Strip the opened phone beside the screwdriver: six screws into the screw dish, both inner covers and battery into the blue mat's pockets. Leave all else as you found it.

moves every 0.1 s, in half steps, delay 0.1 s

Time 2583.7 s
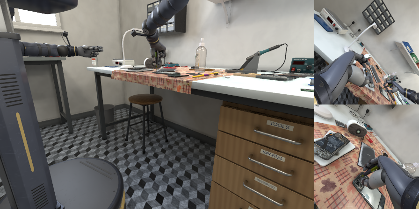C517 R497508497505599514545485588023t515528625i524566625m506566625r490540565l479540559e525439401 L403486529597500475475500403035t515478624i524428625m506428625r490460566l478461559e312483448

R496510502500584500500e456548569
R497510501500586500500e448546574
R497510501497586501500e440544575
R496510502497582501500e437540571
R496510502498568499500e443530559
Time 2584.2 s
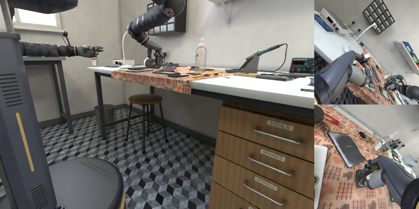C517 R497508497513599506595486529023t515528625i524566625m506566625r490540566l478539560e513450418 L403486529597500475475500403035t515478624i524428625m506428625r490460566l478461559e312483448

R497510501497552501500
R500510500497530501500
hold
hold
hold
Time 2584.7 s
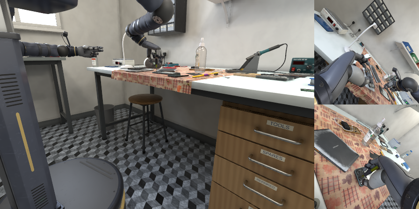C517 R497508498514599501599486498023t515528625i524566625m506566625r490540566l478539560e504455428 L403486529597500475475500403035t515478624i524428625m506428625r490460566l478461559e312483448

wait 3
R499510497
R500510496t500505500i500495500m500495500
Rt500506500
Rt500506500i499494500m500494500
Rt500506500i499494500m500494500
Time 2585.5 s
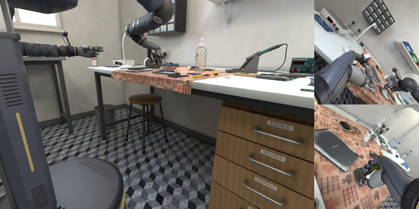C517 R497508498515599501599485498014t515532625i524562626m506561626r490540566l478539560e504455428 L403486529597500475475500403035t515478624i524428625m506428625r490460566l478461559e312483448

Rt500505500i500494500
Rt500505498i500498499m500498499
Rt501510496i499495498m500496497r500501498l501501498
R501512498t501514494i498494497m500495496r500500497
R501514498t501515494i498493497m499494497l501501497
R501514498499496502500t502516494i498492497r500500497
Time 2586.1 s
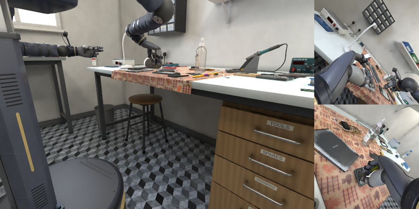C517 R497508498515599501599485498005t515538624i524558625m506556624r490541564l479540558e504455428 L403486529597500475475500403035t515478624i524428625m506428625r490460566l478461559e312483448

R501514498499490502500i499491497m499494498r500500497l501500498
R502512497497484501500r500500497l500500498
R502512497497480501500t502516494r500500497l500500498
R502514497500476500500
R502514494500472500500t502517494r500501497l500501498
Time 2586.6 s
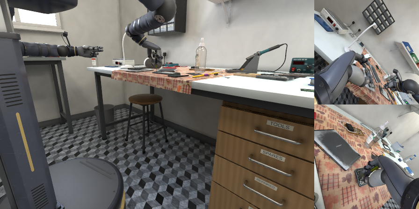C517 R497508498514599502599486509003t515538624i524557625m505555624r490540560l479540555e506454426 L403486529597500475475500403035t515478624i524428625m506428625r490460566l478461559e312483448

R502512494497470501500
R503514495497466501500e526486474
R503514495499462502500i497491497r500501498l500501498e529482469
R503512495499460502500
R505514496497460501500
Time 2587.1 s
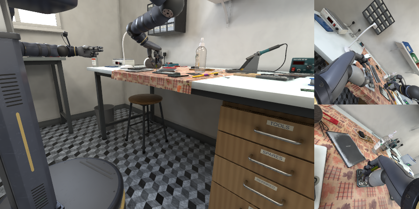C517 R497508497513599507591485538002t515539624i524557625m505555624r490541557l478541552e513450418 L403486529597500475475500403035t515478624i524428625m506428625r490460566l478461559e312483448

R505514496497460501500i498490496r499502499
R503514495498460499500
R503514495500460500500
R506514494499460502500e523478465
R505514496497460501500e522474469
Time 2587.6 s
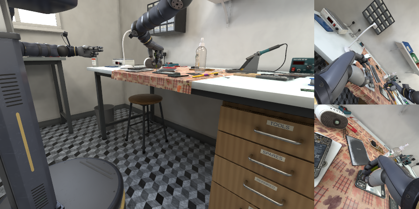C517 R497508497510599512571485569002t515538624i524557625m505554624r490543556l478542551e519446409 L403486529597500475475500403035t515478624i524428625m506428625r490460566l478461559e312483448

R505514496497460501500
R505514496497460501500
R505514496500460500500
R505514496500460500500
R505514496497460501500
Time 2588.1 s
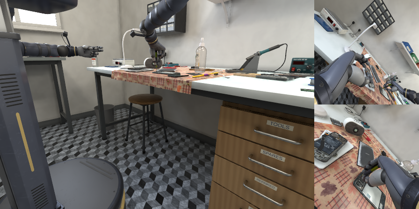C517 R497508497505599514540485590002t515538624i524557625m505554624r489543556l478542551e525439401 L403486529597500475475500403035t515478624i524428625m506428625r490460566l478461559e312483448

R505514496497464501500
R507514497497468501500
R504514498497470501500e507476500
R504514498500476500500t501516494m501497499e506478502
R504514498500480500500
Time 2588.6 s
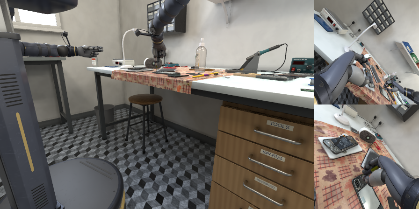C517 R497508497500599515509485599002t515539624i524557625m505554624r489543556l478542551e527433398 L403486529597500475475500403035t515478624i524428625m506428625r490460566l478461559e312483448

R504514498497484501500
R504514498497486501500
hold
hold
Rt501515494
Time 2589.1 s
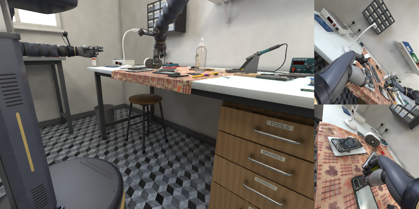C517 R498508497498599515495485599003t515538624i524558625m506555625r489543556l478542551e528428399 L403486529597500475475500403035t515478624i524428625m506428625r490460566l478461559e312483448

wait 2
Rt500507497i499495498m500499499
Rt500501500i500500501m500499500
Rt500499500i500502500m500502500
Rt500498500i500503500m500503500
Rt500497500i500504499m500504500
